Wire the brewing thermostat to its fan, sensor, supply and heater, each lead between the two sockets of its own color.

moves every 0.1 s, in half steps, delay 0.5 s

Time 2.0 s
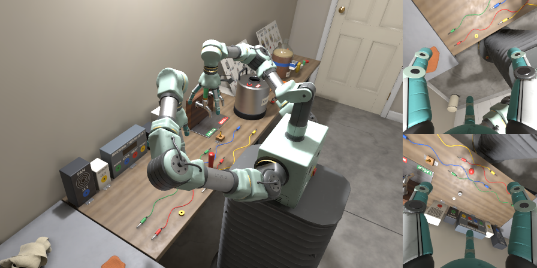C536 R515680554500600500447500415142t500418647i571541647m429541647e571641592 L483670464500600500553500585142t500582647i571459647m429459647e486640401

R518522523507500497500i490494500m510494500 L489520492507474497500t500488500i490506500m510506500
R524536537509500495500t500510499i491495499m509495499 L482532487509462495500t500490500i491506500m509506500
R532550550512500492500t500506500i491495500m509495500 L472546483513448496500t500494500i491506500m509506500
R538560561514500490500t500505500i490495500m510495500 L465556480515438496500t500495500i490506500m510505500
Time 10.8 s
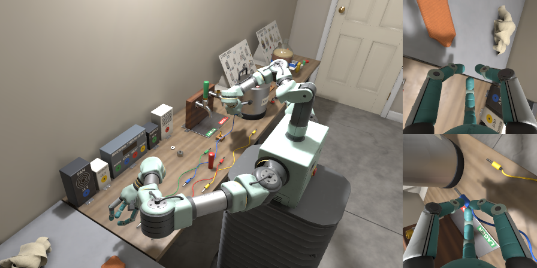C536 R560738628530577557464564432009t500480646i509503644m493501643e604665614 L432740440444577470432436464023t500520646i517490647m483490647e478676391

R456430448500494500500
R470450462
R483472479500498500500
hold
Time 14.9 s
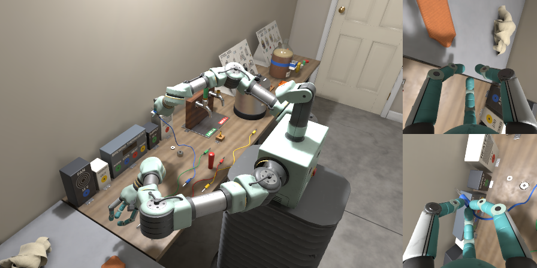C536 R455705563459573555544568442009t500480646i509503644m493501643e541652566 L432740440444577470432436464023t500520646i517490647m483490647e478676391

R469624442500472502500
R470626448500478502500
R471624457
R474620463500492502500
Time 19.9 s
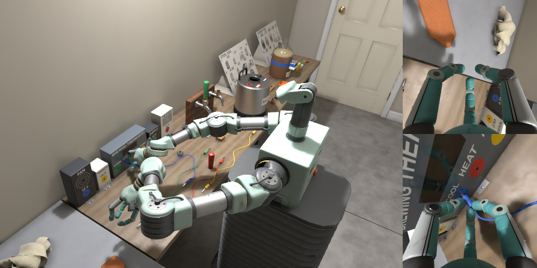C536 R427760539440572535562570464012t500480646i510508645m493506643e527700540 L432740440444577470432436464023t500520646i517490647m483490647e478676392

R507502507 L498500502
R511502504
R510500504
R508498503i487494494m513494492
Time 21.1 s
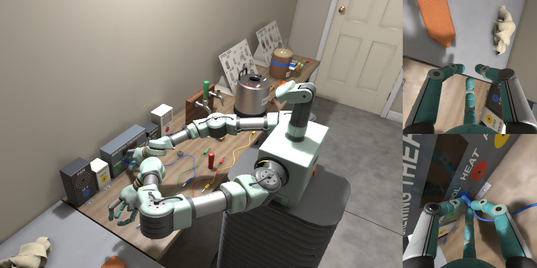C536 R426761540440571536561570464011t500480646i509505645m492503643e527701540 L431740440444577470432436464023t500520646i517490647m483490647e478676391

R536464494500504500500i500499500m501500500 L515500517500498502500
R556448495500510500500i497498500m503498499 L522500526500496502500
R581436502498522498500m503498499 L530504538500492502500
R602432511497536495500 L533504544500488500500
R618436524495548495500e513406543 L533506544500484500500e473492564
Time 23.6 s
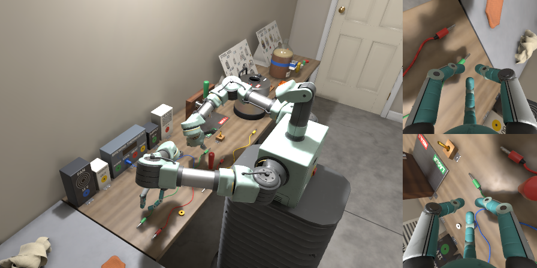C536 R509753571520582554471558424024t500480646i517510647m483510647e545677583 L454756470464576446458436436023t500520646i517490647m483490647e467680439

hold
hold
hold
hold
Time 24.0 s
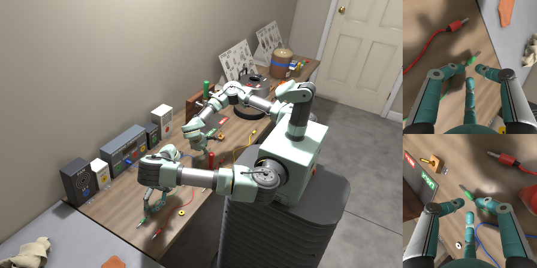C536 R514762573529583548459556428024t500480646i517510647m483510647e547685586 L456763473467576444462435434023t500520646i517490647m483490647e468684444

hold
R500498498
hold
hold
R502498500
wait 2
R503504505500504502500 L499502494
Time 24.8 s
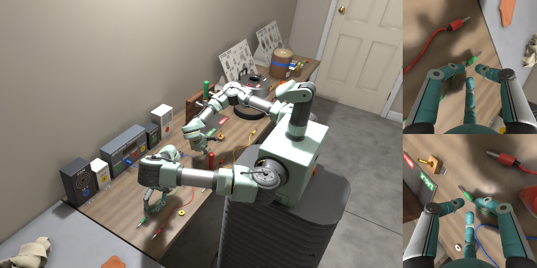C536 R514763574529583548459556429024t500480646i517510647m483510647e547685586 L456764473467577444461436434023t500520646i517490647m483490647e467684444

R505512509500506502500 L496510487
R508524515500512502500 L491520480500498500500
R509530520500514502500 L488526476
R509532520500512502500 L488528476
R508528515500508502500 L491526480
R507524509 L496522487
R505520507500502500500 L497520491
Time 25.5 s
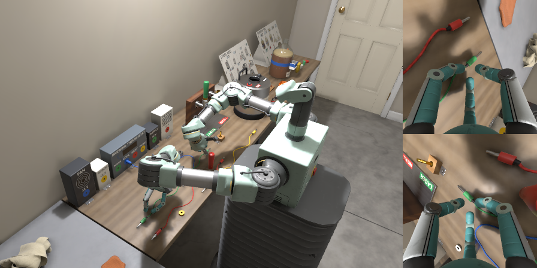C536 R514764574529583548457556429024t500480646i517510647m483510647e547686586 L455764472467577445461436434023t500520646i517490647m483490647e467685444

R505516505 L501516494
R504514503 L501512496
hold
Ri501503501 Li501497501m499497501
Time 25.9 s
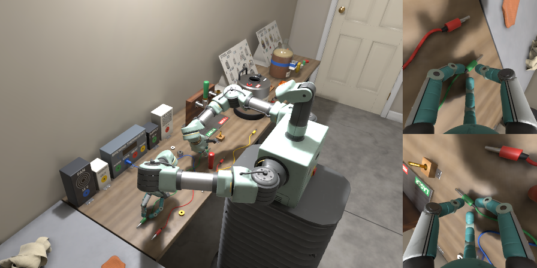C536 R515769577532583546453556432024t500480646i517510647m483510647e548690587 L453769469468577444462436434023t500520646i517490647m483490647e467688441

Li502496501m499496501
Ri502506502m498505502 Li502495501m499495501
Li502494502m498494502
Ri503507502m497506503
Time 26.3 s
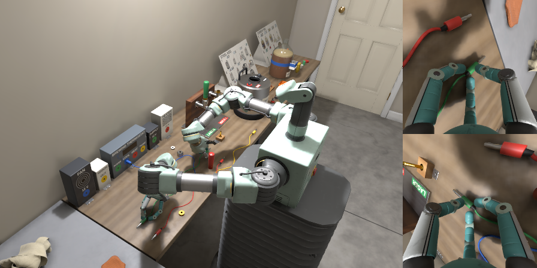C536 R515771577532583545452556432022t500480646i516508646m483508646e549692587 L453771468468577444462436433022t500520646i516492646m483492646e467690441

Ri503508502m497507503 Li489503500m510503500
Ri503509503m497508503 Li480509491m520509490
Ri503509503m496508503 Li482508491m519508490
Ri503510503m495509504 Li489504494m512504493
L502498500i490500496m511500496
Ri504511503m494510504 Lm510500496
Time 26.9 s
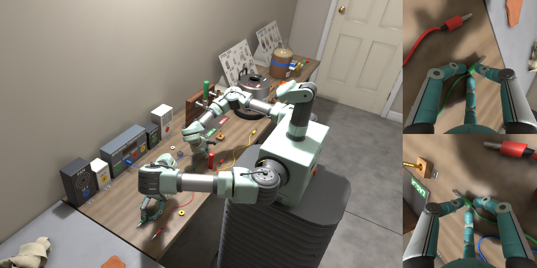C536 R515772577532583545452556432020t500480646i516506645m484507645e549692587 L453772468468577444462436433021t500520646i516493645m484493645e467690441

Ri504512503m494510504
Ri504512504m494511504
Ri504512504m493511504
Ri504513504
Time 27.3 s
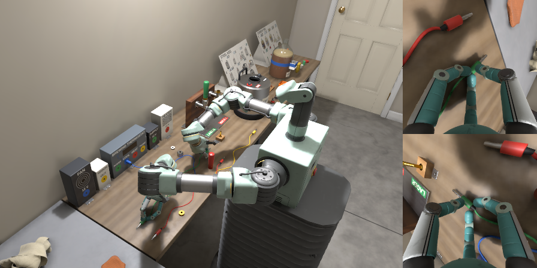C536 R515771578532583546452556432021t500480646i516507645m485507645e549692587 L453772468468577444462436434009t500520646i509499643m491499643e467691441

Rm492512504
Ri505514504m492512505
hold
Rm491513505
Ri506514504
Ri493498501m506497501
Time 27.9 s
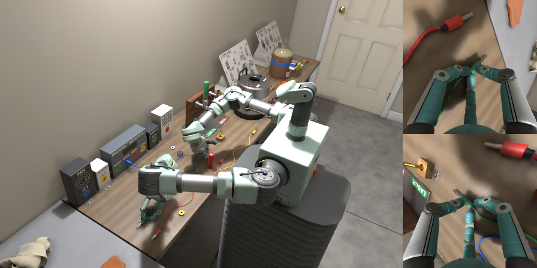C536 R515771578532583546452556433021t500480646i516508646m485508646e549692587 L453772468468577444462436434009t500520646i509498644m491498644e467691441

Ri481490491m520489489
hold
Ri489496494m513494492
Ri490500496
Rt500501500i489499497m512497494
Rm513496493
hold
R504500501m514495492
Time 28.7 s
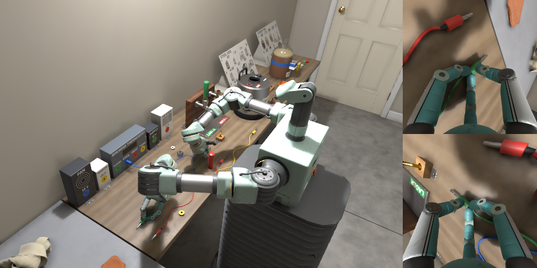C536 R515772578532583546452556432010t500479646i509502644m492502643e549693587 L453773468468577444462436434009t500520646i509498644m491498644e467691441

Rm515494491
Rm516494491
Rm516493490
hold
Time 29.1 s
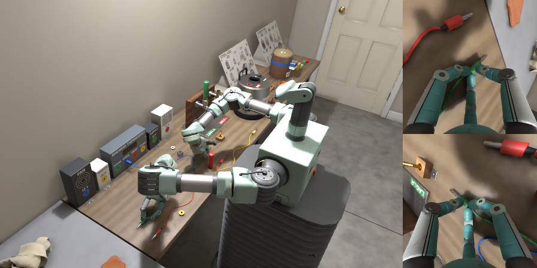C536 R515772578532583546452556432010t500478647i509501645m492501643e548693587 L453773468468577444462436434009t500520646i509498644m491498644e467691440

hold
R504492501 L502490500
R504482501 L502480500
R502464500 L502462500
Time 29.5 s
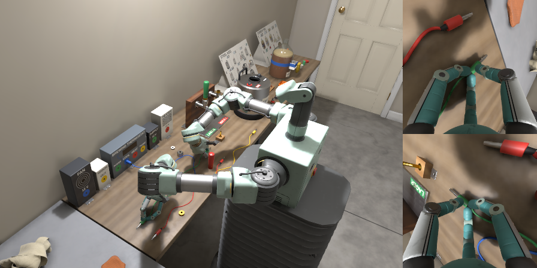C536 R515772578532583546452556432010t500478647i509500645m492500644e549693587 L453773468468577444462436434009t500520646i509498644m491498644e467691440

R500442500500496500500i487498494m514496492 L502442502500504500500
R498416498500490500500 L501416504500512500500
R494394499500480500500 L501396508500520500500
R488378498500468500500m513497492 L497378516500532502500
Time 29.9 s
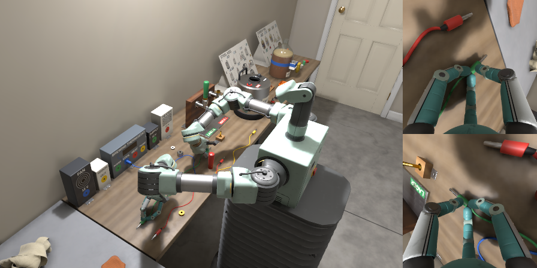C536 R515772578532583546452556432009t500478647i510500645m494498643e549693587 L453772468468577444462436434009t500520646i509498644m491498644e467690440

R482370497502456500500i486498493 L494370523498544502500
R472370497502446500500m513498492 L490370535498554502500
R460376497502438498500 L484376546498562502500
R445390499502434498500 L477390561498566502500
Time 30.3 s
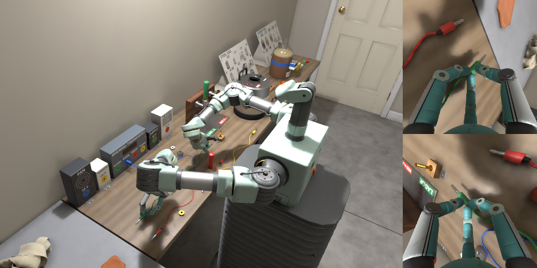C536 R515764578531583546454556431009t500479647i510500646m495497643e549687588 L452763468466577445460436435009t500520646i509498644m491498644e467685439

R433404499502432498500 L471404574498570502500
R423424499504430501500 L465424585497572504500
R415442500504430501500 L460440595499572504500
R409464501504430503500 L457462600499572504500
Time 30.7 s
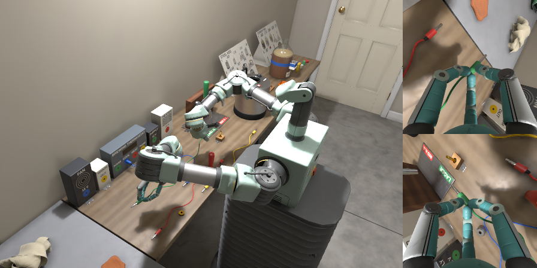C536 R511744578519583553471556422009t500479647i510500646m495497643e551671588 L451744472454576455446435446009t500520646i509498644m491498644e468670437

R404482502502430500500 L454480602500570502500
R406502502502430502500 L455502600500570502500
R408520503502430502500 L457520598502572502500
R416540504502430502500 L458540590502572502500e485556493
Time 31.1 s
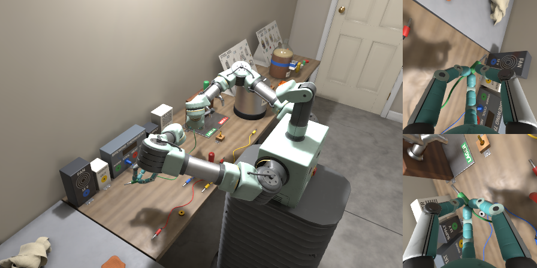C536 R500730578499582557501557418009t500479647i510500646m495497643e552659586 L446730484440575474431434470009t500520646i509498644m491498644e471658436

R422556505502430502500 L462558583502572502500
R434578505502434502500 L466578569502568502500
R444594507502440502500 L470594558502562502500
R459608505502450502500 L477606543504550503500
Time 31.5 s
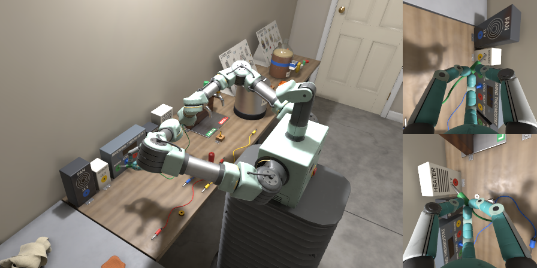C536 R484727578478581554531558425009t500479647i510500646m495497643e552658585 L438727501434575498425434498009t500520646i509498644m491498644e471658436

R468612507500462502500 L481612531504538503500e490592498
R479604503500476502500 L488606520502524502500e494580509
R488588502e494558497 L492592513502514500500e497566516
R496566501500494502500e495560495 L499568508e498544514
